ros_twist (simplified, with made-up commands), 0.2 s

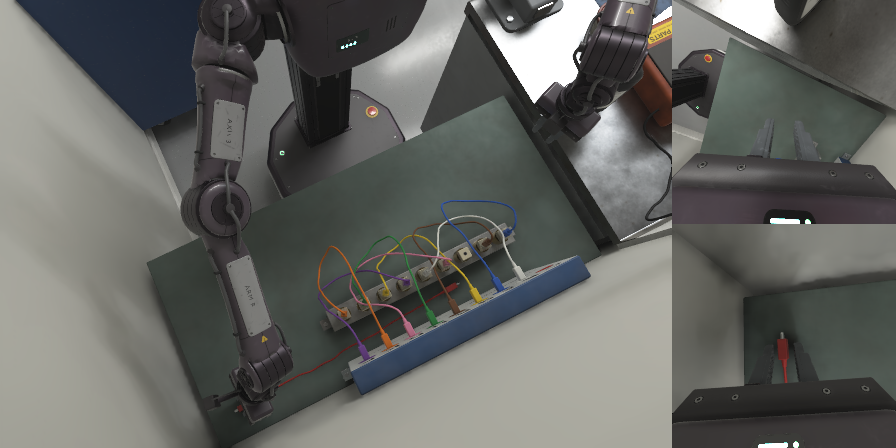R 641 -538 19, 20 -41 -89, -98 -5 -19, 26. L 412 293 186, 0 0 -100, 94 34 0, 26. Base. Camera 587 -283 1143, -19 9 -98, 44 90 0

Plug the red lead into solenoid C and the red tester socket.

right_twist: {linear: {x: 0.000, y: 0.000, z: 0.000}, angular: {x: 0.00, y: 0.00, z: 0.00}}
right_gripper: {position: 0.000}
left_twist: {linear: {x: 0.000, y: 0.000, z: 0.000}, angular: {x: 0.00, y: 0.00, z: 0.00}}
left_gripper: {position: 0.026}
cmd_vel: {linear: {x: 0.000, y: 0.000}, angular: {z: 0.00}}
